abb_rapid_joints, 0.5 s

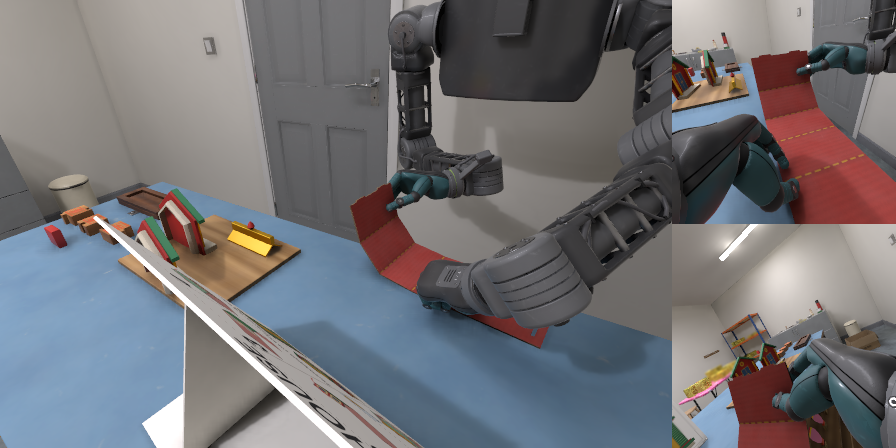R joints -9 1 -49 109 -89 -95 143, 424 -102 88, 92 -17 -35, -8 -97 25, 0, tips 18 43 123, 21 57 126, 2 48 124, -12 43 119. L joints 58 11 -55 41 94 -95 -65, 543 77 14, -46 1 -89, 9 100 -3, 8, tips 20 -31 121, 18 -64 123, 6 -44 72, -10 -40 64. Torso joints 341. Base. Camera 979 186 397, -69 -53 -48, -59 81 -5
T_ROB_R: MoveAbsJ [-8.9,0.8,-48.6,109.4,-89.4,-94.6,143.1], vmax, fine, tool0;
T_ROB_R: g_MoveTo 0.0;
T_ROB_R: Set_thumb [18.5,43.3,123.1];
T_ROB_R: Set_index [20.6,56.6,126.0];
T_ROB_R: Set_middle [2.1,48.2,124.4];
T_ROB_R: Set_ring [-11.9,42.6,119.2];
T_ROB_L: MoveAbsJ [58.2,11.3,-54.7,41.0,94.5,-94.6,-64.7], vmax, fine, tool0;
T_ROB_L: g_MoveTo 7.6;
T_ROB_L: Set_thumb [19.9,-31.3,121.5];
T_ROB_L: Set_index [17.6,-64.2,123.1];
T_ROB_L: Set_middle [6.1,-43.6,72.5];
T_ROB_L: Set_ring [-9.8,-40.4,64.4];
Set_torso [340.8];
Set_base [0.0,0.0,0.0];

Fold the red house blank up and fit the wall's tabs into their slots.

T_ROB_R: MoveAbsJ [-4.1,-1.2,-53.3,100.3,-102.5,-97.7,128.9], vmax, fine, tool0;
T_ROB_R: g_MoveTo 0.6;
T_ROB_R: Set_thumb [15.0,80.4,99.6];
T_ROB_R: Set_index [18.7,25.4,108.4];
T_ROB_R: Set_middle [4.6,40.2,119.5];
T_ROB_R: Set_ring [-11.4,41.7,118.6];
T_ROB_L: MoveAbsJ [57.0,11.9,-55.1,41.7,93.9,-93.8,-64.6], vmax, fine, tool0;
T_ROB_L: g_MoveTo 26.1;
T_ROB_L: Set_thumb [15.4,-18.7,124.0];
T_ROB_L: Set_index [15.2,-74.5,125.3];
T_ROB_L: Set_middle [6.0,-43.7,72.2];
Set_torso [339.8];
Set_base [0.0,-0.1,0.0];
